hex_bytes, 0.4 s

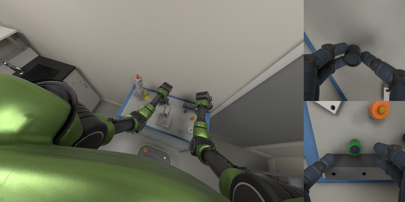R 427 835 358, 0 100 0, -97 0 26, 58, tips 0 -39 145, 12 37 146, -12 36 146. L 117 858 463, 27 94 18, -76 33 -56, 18, tips 0 17 145, 12 -18 146, -12 -17 146. Base. Camera 910, 0 87 49, 100 0 0

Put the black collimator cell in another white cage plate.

8008008008008008008A08008008008008008008008008006E495574C72F8EFDA2FB38007E67F88008217F180080E7FA800800800
